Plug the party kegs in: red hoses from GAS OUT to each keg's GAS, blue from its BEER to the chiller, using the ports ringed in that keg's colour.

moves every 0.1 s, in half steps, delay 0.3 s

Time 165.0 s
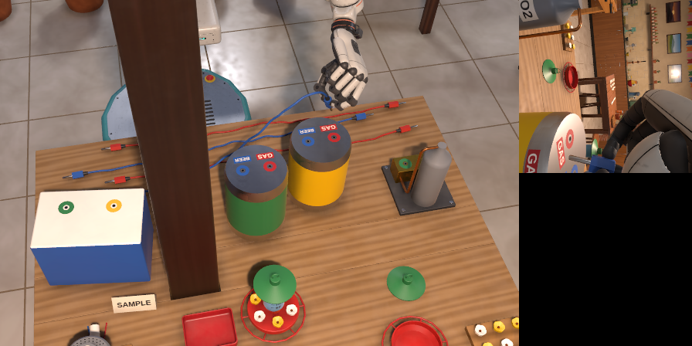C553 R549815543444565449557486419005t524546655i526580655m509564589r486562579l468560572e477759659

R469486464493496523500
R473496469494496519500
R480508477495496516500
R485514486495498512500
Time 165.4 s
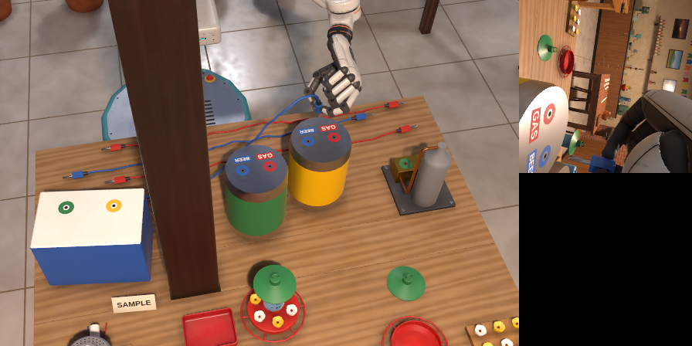C553 R541809533434549443563494423005t524546655i526580655m509564589r486562579l468560572e477762655

R489518493
R492518496499500503500
R496510499t503524488i504480489m500500499
Rt503520491i503484492m500501498r500501498l500501499
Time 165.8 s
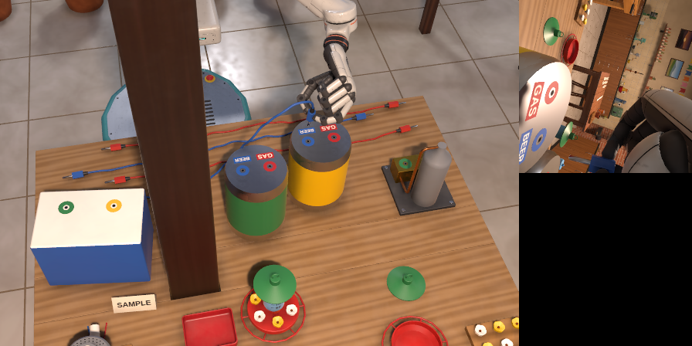C553 R537810527430538440565500424005t524546655i526580655m509564589r486562579l468560572e477764652

Rt502515493i502488494m500501497
Rt502514494i502489495m500501499
Rm500500501r500499500l501499501
hold
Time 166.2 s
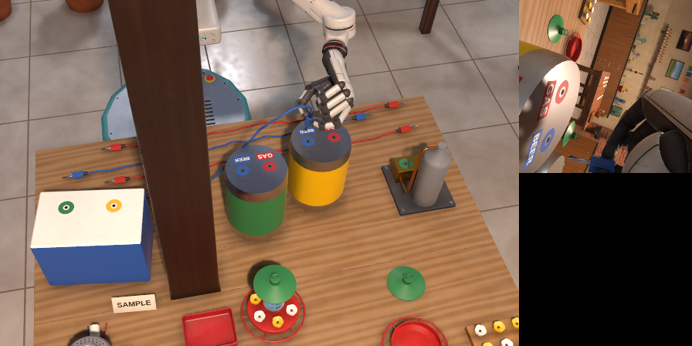C553 R536813526429537440565500424006t524545655i526580656m509565587r486562578l468560571e478765652

R498504501497500497500
R500512500494498494500
R501518502493498492500
R499518503491500490500t502517492i503486493m500499501r499500501l501500501
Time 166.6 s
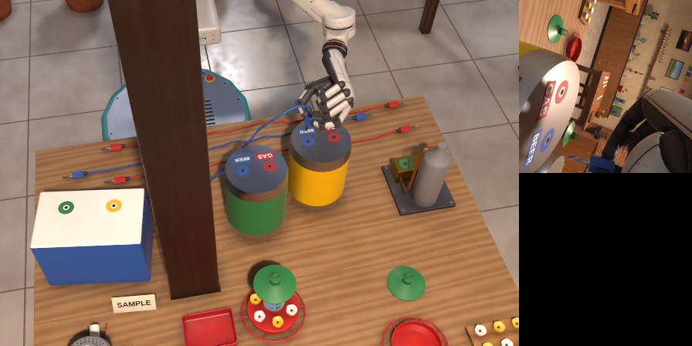C553 R536813526429537440565500424007t525545656i526581656m509565587r486562578l468560571e478765652

R498522501493500492500t502520491i503484492
R498524501496500493500t502522489i503482490
R498522501497500497500t503525487i504480488
R499518503t503527486i503477486
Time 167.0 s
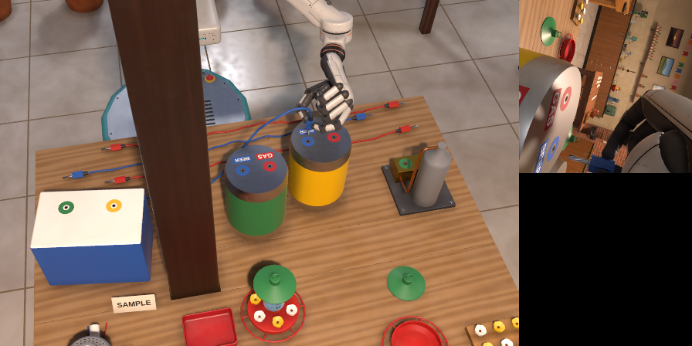C553 R536817526432538437565492425006t525545656i526581656m509564588r486561578l468560572e477764652

R499516503t504525487i502478487
R496518501t504521489i503482490r500500499l500500499
R496516501t503519491i502485492
Rt502515494i502489495m500501499r500501499
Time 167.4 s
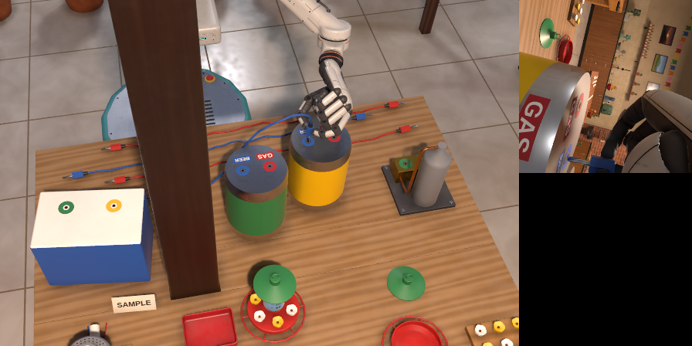C553 R537822525433538436565488425005t524546655i527580656m509564589r485561579l468560572e478766652

Rt502516493i502487494l501500500
Rt503519491i503484492m500500501
Rt503522488i504481489l501500501
Rt503524488i504480488r500500501
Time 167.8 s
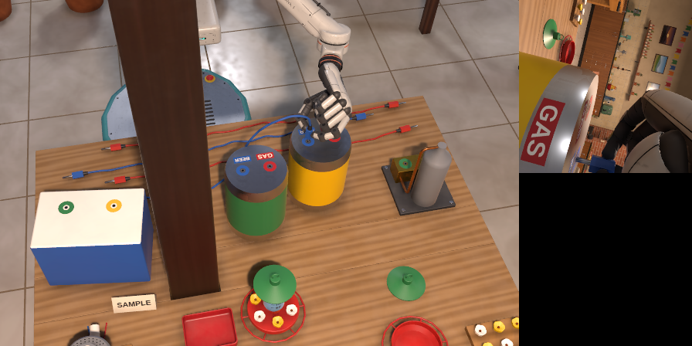C553 R537825525433538436565488425006t524545655i526581656m509564588r485561579l468560571e478766651

Rt504525487i505479487
Rt504527486i505477486
hold
hold
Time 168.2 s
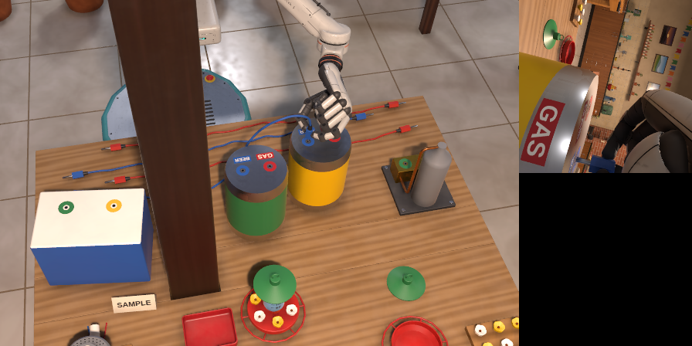C553 R537825525433538436565488425005t524546655i526581656m509564589r485562579l468560572e478766651

hold
hold
hold
hold
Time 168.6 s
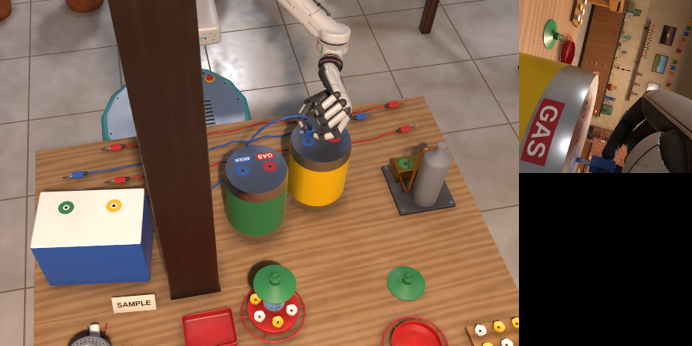C553 R537825525433538436565488425005t524546655i526580655m509564589r486562580l468560572e478766651

hold
hold
hold
hold
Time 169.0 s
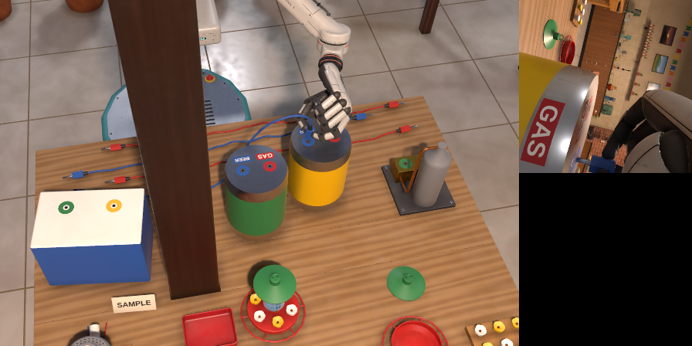C553 R537825525433538436565488425005t524546655i526580655m509564589r486562580l468560572e478766651

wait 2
R496502501
R496510501
R494520502
R492532502
R492540502
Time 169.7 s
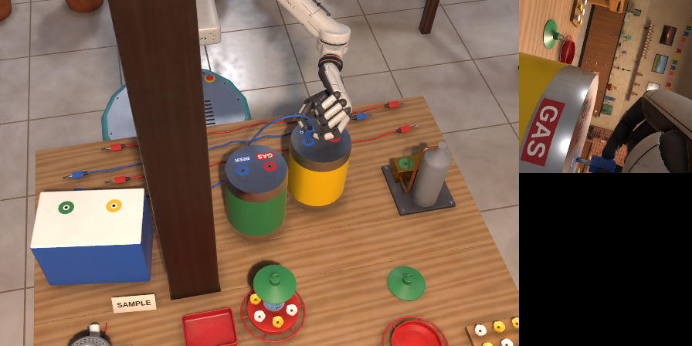C553 R537825525433538436565488425005t524546655i526580655m509564589r486562580l468560572e478766651

R490544503
R489552504
hold
R489532497t508519492i504481490
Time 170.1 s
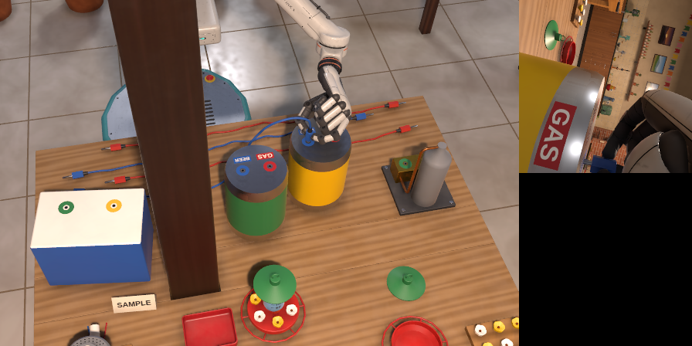C553 R537828525434538436565487425005t522547655i526580655m509564589r486562580l468560572e479767651

R490504495t502506498i501493496
R490490495t500499501i500499500
R489486493500502500500t500498501i500501500
R487484494t499497501i500501500
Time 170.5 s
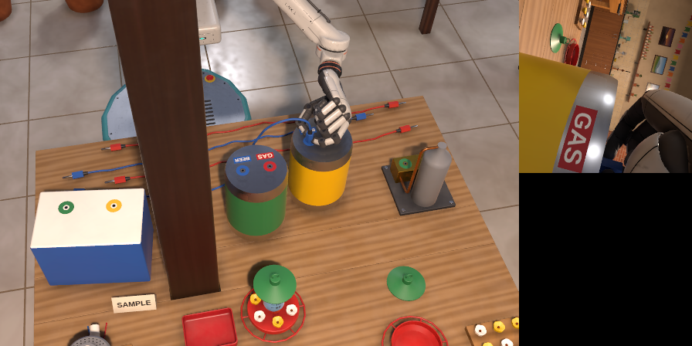C553 R538832527434538435566487426003t518548653i526581656m509564589r486562580l468560572e480769651

Rt499497500i500502500
R491492497t499495501i499507500m500499502r500499502l500499502
Rt503495501i499508500m500499508r500500505l500500504
Rt505498501m500497511r500498506l501498505
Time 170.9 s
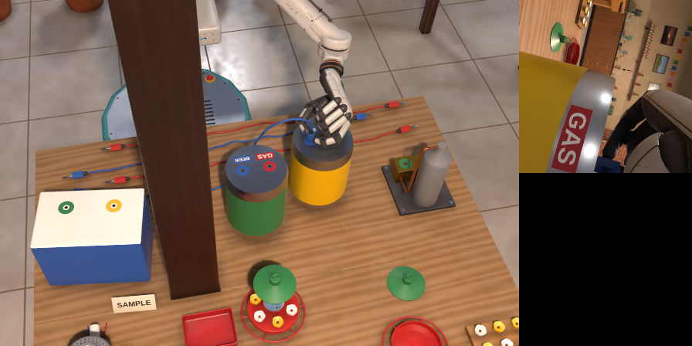C553 R538830526433538436565488425008t519545654i526583656m509564589r486562580l468560572e480769651

Rt505501500i500502500m500498510r500497509l502497508
Rm500500507r500497507
R499498503m500501505r500498505l500500502
Rr500500503l500500503
